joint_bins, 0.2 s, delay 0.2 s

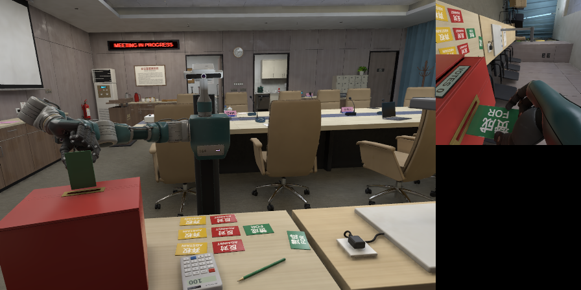R joints 99 53 -69 47 -47 84 63, 675 -339 329, 72 28 -64, -24 96 15, 28, tips 16 15 124, 16 72 125, 6 45 62, -10 43 56, -22 42 51. Torso joints 549. Camera 1323 -25 511, -97 6 -23, 7 100 -3

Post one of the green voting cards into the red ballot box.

121 132 129 134 130 123 126 37 128 128 127 128 128 128 128 128 128 128 128 128 128 128 128 128
